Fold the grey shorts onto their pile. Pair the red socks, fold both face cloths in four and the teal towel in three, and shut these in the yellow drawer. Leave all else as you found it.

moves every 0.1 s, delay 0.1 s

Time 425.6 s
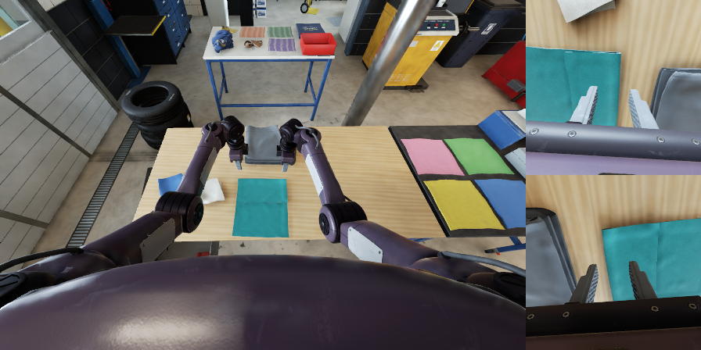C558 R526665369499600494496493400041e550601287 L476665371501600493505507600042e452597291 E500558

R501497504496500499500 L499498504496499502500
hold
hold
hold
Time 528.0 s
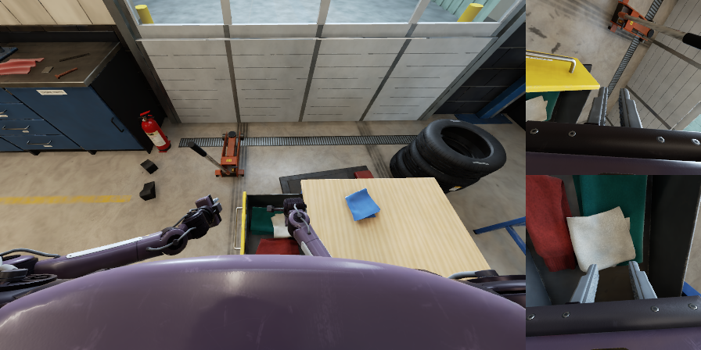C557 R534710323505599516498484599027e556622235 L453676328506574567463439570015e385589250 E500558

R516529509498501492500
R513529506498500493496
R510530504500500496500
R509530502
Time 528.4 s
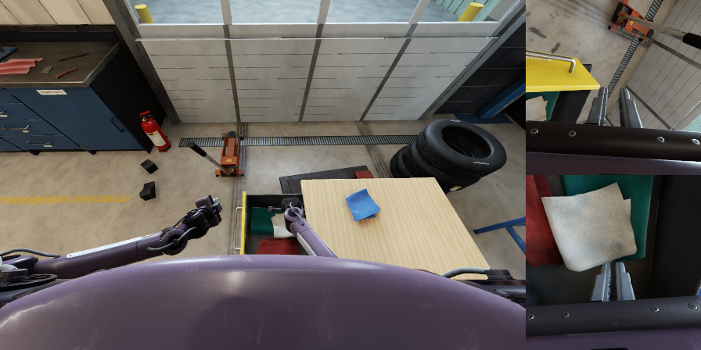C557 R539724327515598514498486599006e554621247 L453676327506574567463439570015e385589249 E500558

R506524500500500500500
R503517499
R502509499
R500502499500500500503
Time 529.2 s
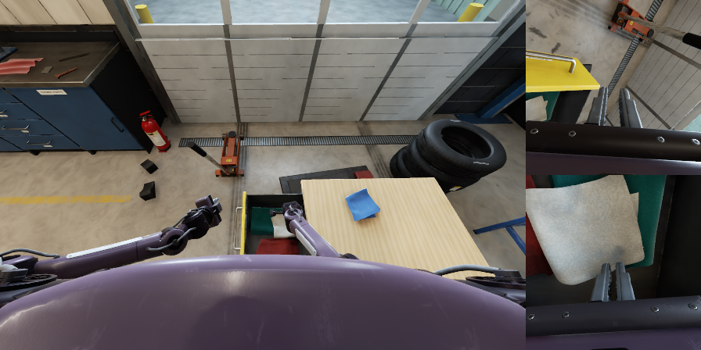C557 R541732327515598514498487599009e552620254 L453676327506574567463439570015e385589249 E500558

hold
hold
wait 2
R500500499501500501503
R500500499501500501503
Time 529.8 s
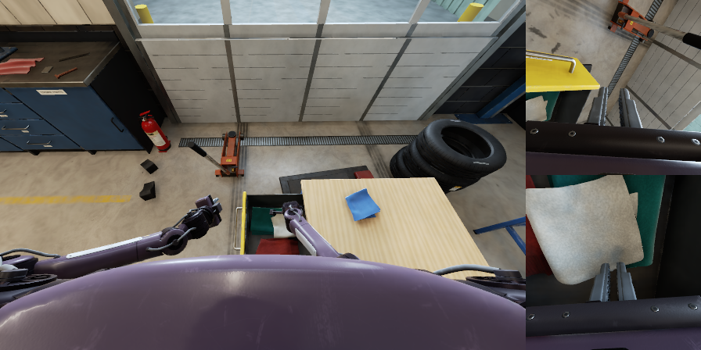C557 R541732327515598514498486599009e552620253 L453676327506574567463439570015e385589249 E500558

R501499499500500500503
R501499499500500500503
R501499499500500500503
R501499499500500500495
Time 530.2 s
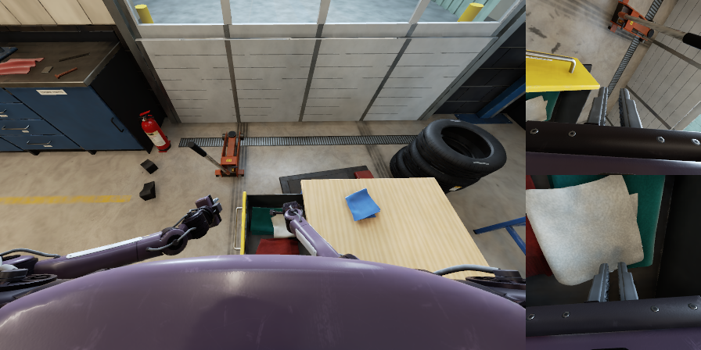C557 R541732327515598514498486599012e552620253 L453676327506574567463439570015e385589249 E500558

R501501499
R501505497
R502508494
R502508490500499499500
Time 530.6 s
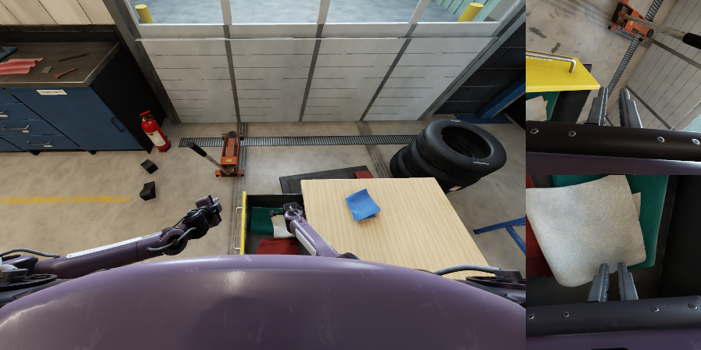C557 R541734326515598514498486599003e551619254 L453676327506574567463439570015e385589249 E500558

R502507487
R502504484e505503490
R502501482e507504485
R501500481
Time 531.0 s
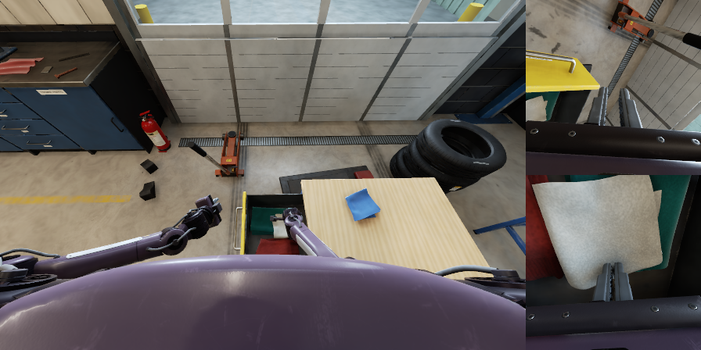C557 R542736319516598514497486599003e553620249 L453676327506574567463439570015e385589249 E500558

R501500482
R501499482
R501499482
R501499482
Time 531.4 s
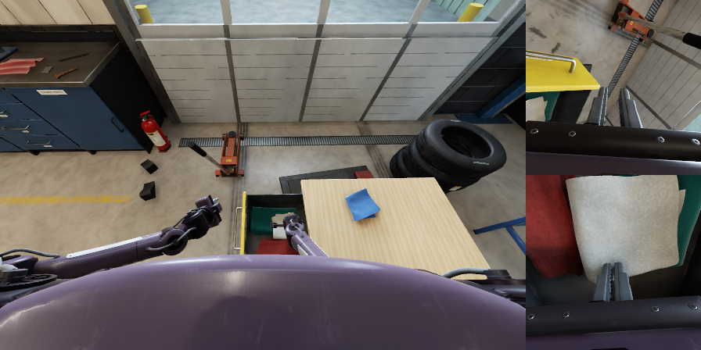C557 R542736312516598514497486599003e555621241 L453676328506574567463439570015e385589249 E500558

R501499482
R501498481
R500497482
R500496485
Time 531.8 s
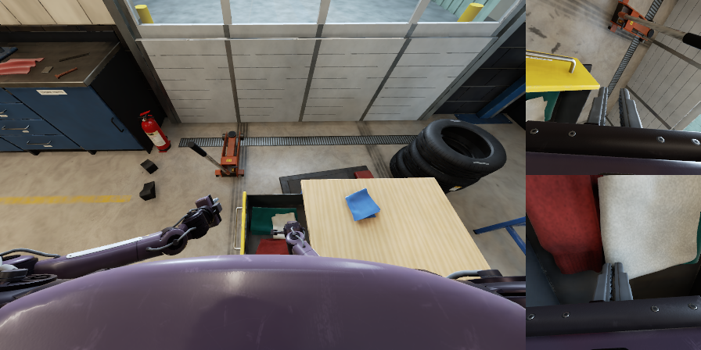C557 R541735303516598514497486599003e556622234 L453676328506574567463439570015e385589249 E500558

R499492488
R498487490
R498484493500500501505e508498487
R498484497e508498490
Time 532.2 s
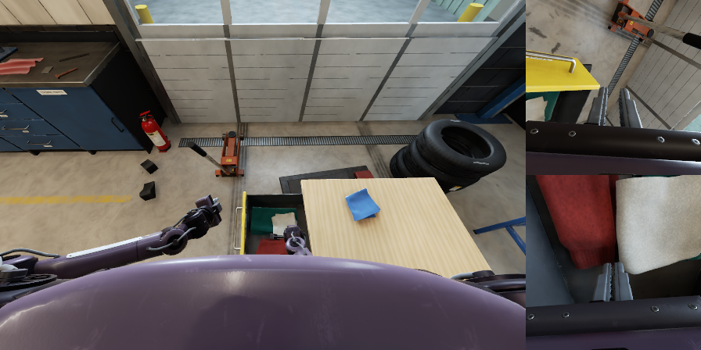C557 R541729300515598514497486599003e559621227 L453676328506574567463439570015e385590249 E500558

R497485500501500502507e505499491
R496485502501500503500
R496485504501500503504
R495485505501500503500
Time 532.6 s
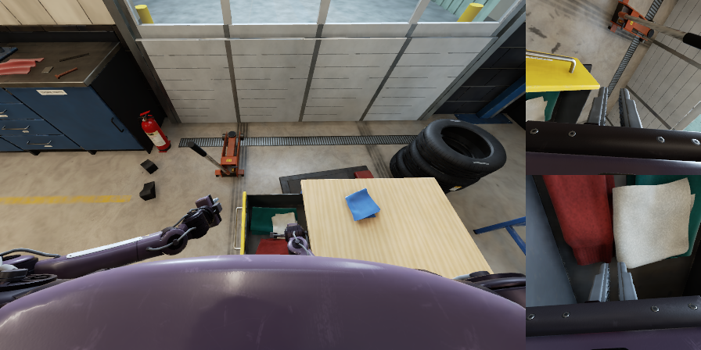C557 R539723301512598515497485599015e560620223 L453676328506574567463439570015e385589249 E500558

R495485507501500503504
R494485510501500504500
R495487510501500503500
R496490508501500502500
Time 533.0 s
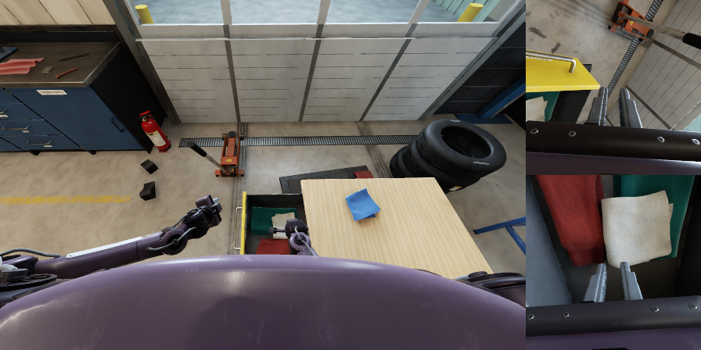C557 R536717305507598517498483599019e560620222 L453676328506574567463439570015e385589249 E500558

R498493506
R500497502500500501500
hold
hold
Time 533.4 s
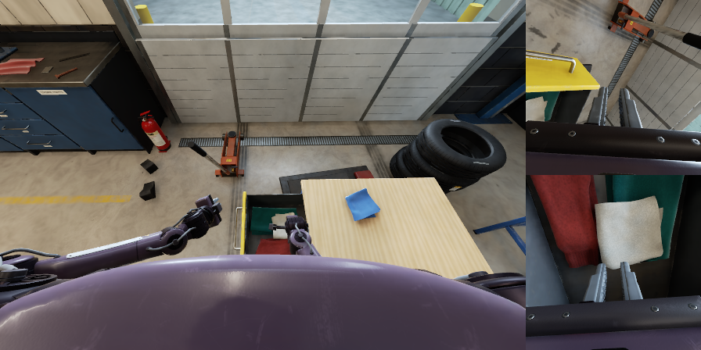C557 R535716306505598517498483599019e559620222 L453676328506574567463439570015e385589249 E500558

R500500500
hold
R501502499500500500507
R503507499499500498500
R505513499498501496518
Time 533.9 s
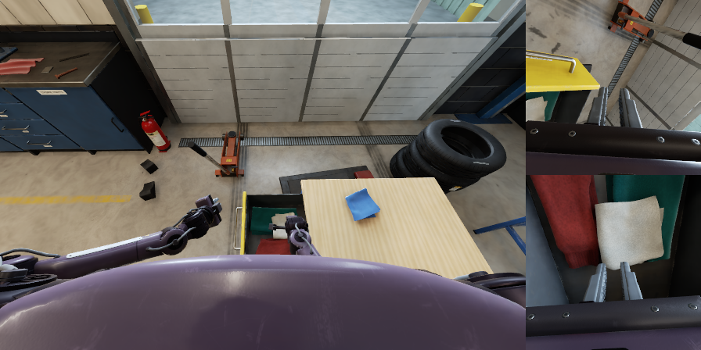C557 R536717306507598516498484599025e559620223 L453676328506574567463439570015e385589250 E500558

R507518499496501495500
R507522499495500495508
R507523499496500496500
R507523498498501497500
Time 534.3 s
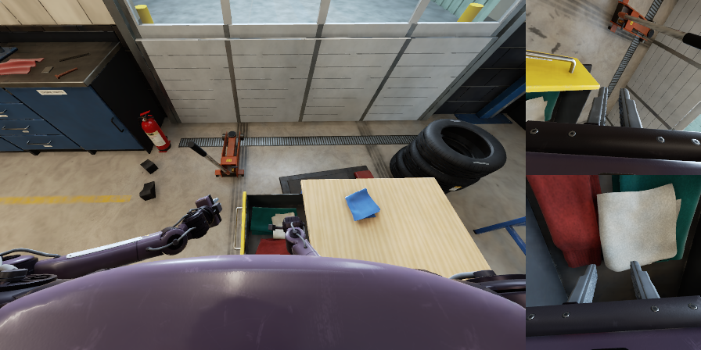C557 R538727306514599510498490599045e557621232 L453676328506574567463439571015e385589249 E500558

R506523498
R504520499
R503515499
R502510499
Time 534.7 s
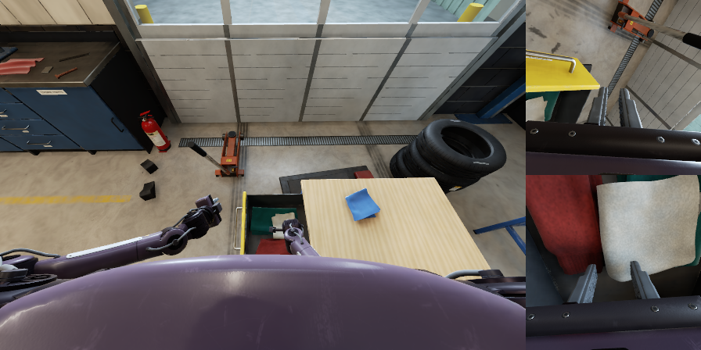C557 R540736306515598509498491600045e554621238 L453676328506574567463439570015e385589249 E500558

hold
R501500500500500500500
hold
hold
R501499500500500500493
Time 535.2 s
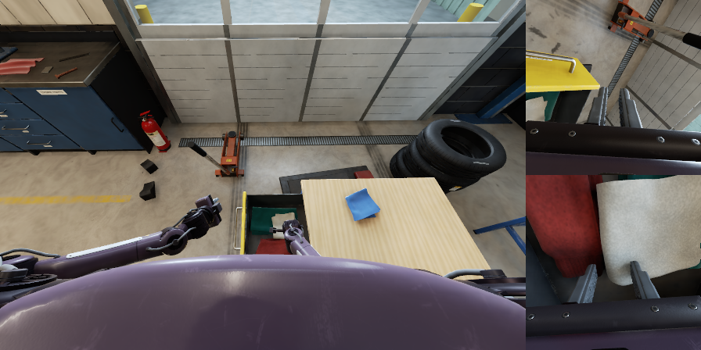C557 R540737306516598509498491600045e554621239 L453676328506574567463439570015e385589249 E500558

R501499501500499500485
R501499502
R501500501500500500477
R501500501
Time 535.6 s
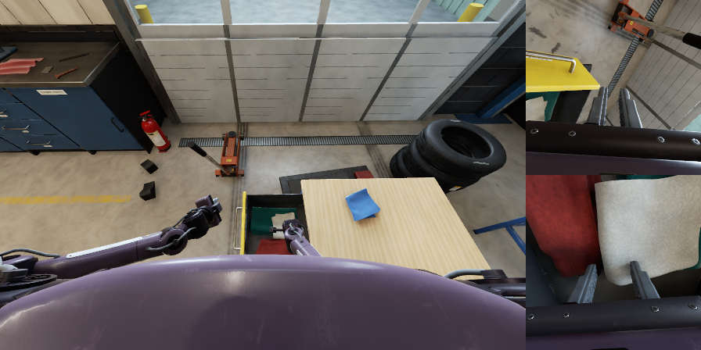C557 R541737307516598509498491600026e554621240 L453676328506574567463439570015e385589249 E500558

R500499501500500500481
R500499501
R501500501500500500493
R501500501500500500493e503500504
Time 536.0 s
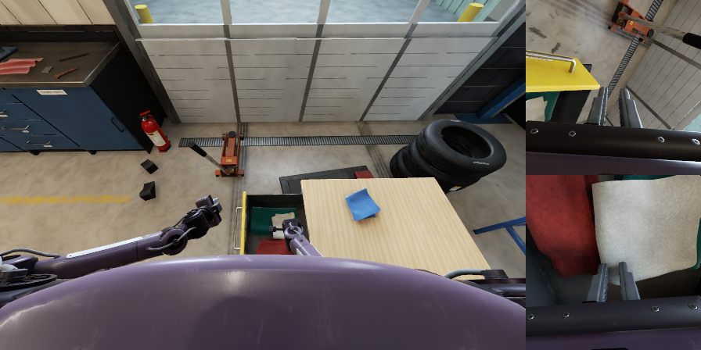C557 R541737308516598509498491600005e553621241 L453676328506574567463439570015e385589249 E500558

R501499501500500500495
hold
hold
R500500499
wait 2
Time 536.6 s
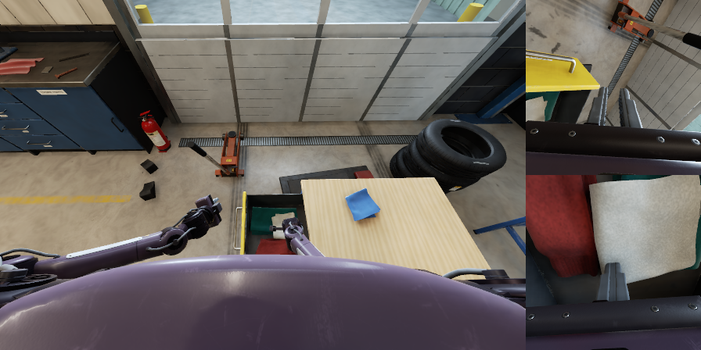C557 R541737308516598509498491600000e554621241 L453676328506574567463439570015e385589249 E500558

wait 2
R499490500501500502510
R497480500502500504513
R497469500503500506500
R497461501504499507519
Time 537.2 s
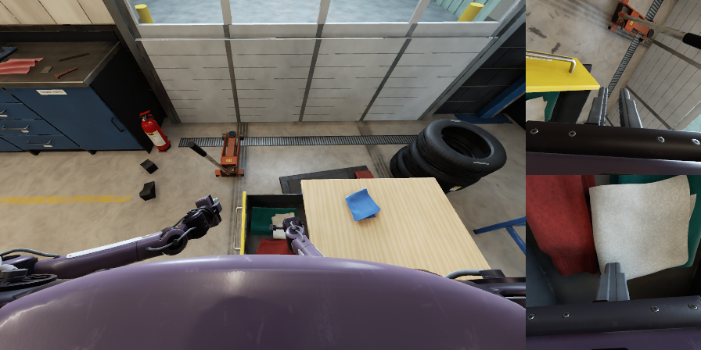C557 R539731308512599511498489599000e557621233 L453676328506574567463439570015e385589249 E500558

R497456503505496505500
R499454505505493502514e517496477
R499453507505491502500e519496482
R500454507506491502506
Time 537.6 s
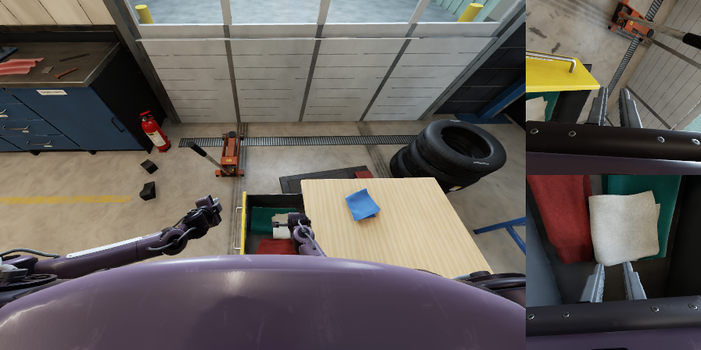C557 R538711311504598519491482598024e563620221 L453676328506574567463439570015e385589250 E500558

R500459508506491501500
R500465508505490500500
R502472507504488498500
R507477506502486496504
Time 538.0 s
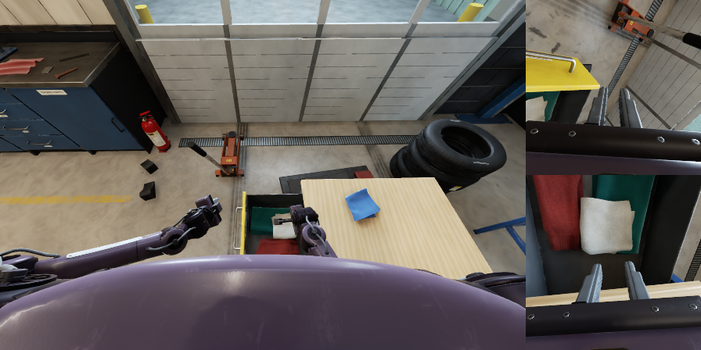C557 R538693315500596528475473593030e569618217 L453675328506574567463439570015e385589250 E500558

R511480505501485494500
R516482506501485494500
R520483506501485494500
R523484505501485494504
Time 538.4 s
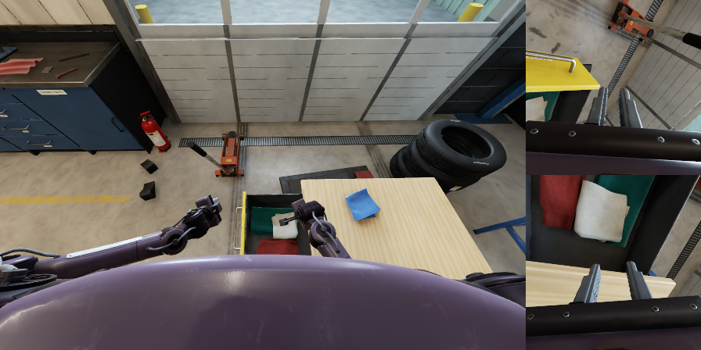C557 R543685317502596529454475585034e575617218 L453676328506574567463439570015e385589249 E500558

R524486505502486494500
R525488505502486495500
R526491506501485494500
R525493505501485494504e505499501
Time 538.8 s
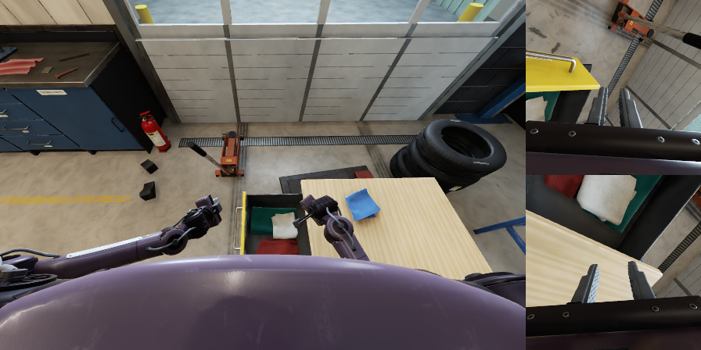C557 R554679320503595532434478572038e577616216 L453675328506574567463439570015e385589249 E500558

R523496505500486494500
R522498504499486494500
R522499504498486493500
R522499503498486493500
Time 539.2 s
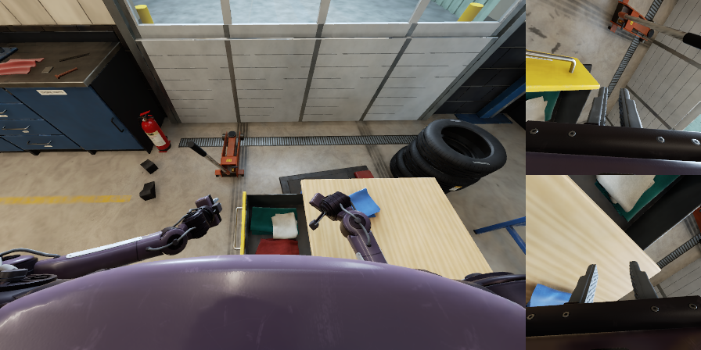C557 R564678322505594532418486555042e579616217 L453675328506574567463439570015e385589249 E500558

R523500503497486493500
R523500503497486493500
R523499503497486493500
R523499503497487493500
